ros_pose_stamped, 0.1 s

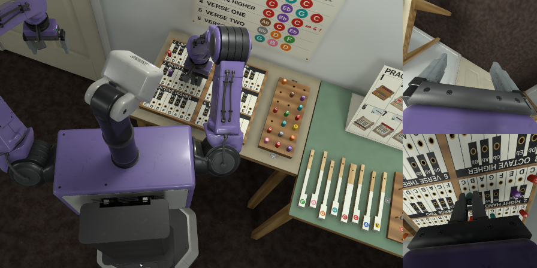R 480 -232 94, 0 -1 -100, 41 91 -1, 15. L 521 271 254, 0 0 -100, 0 100 0, 94. Base. Camera -269 -92 1290, 40 -11 -91, -8 -99 8
right_pose: {position: {x: 0.4796, y: -0.2320, z: 0.0938}, orientation: {x: -0.208, y: -0.978, z: 0.005, w: 0.002}}
right_gripper: {position: 0.0154}
left_pose: {position: {x: 0.5206, y: 0.2708, z: 0.2539}, orientation: {x: 0.000, y: 1.000, z: 0.001, w: 0.001}}
left_gripper: {position: 0.0940}
base: {forward: 0.0000, left: 0.0000, turn_left: 0.000}

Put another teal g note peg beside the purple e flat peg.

right_pose: {position: {x: 0.5045, y: -0.1832, z: 0.0787}, orientation: {x: -0.208, y: -0.978, z: 0.001, w: -0.001}}
right_gripper: {position: 0.0084}
left_pose: {position: {x: 0.5207, y: 0.2708, z: 0.2538}, orientation: {x: 0.000, y: 1.000, z: 0.000, w: 0.001}}
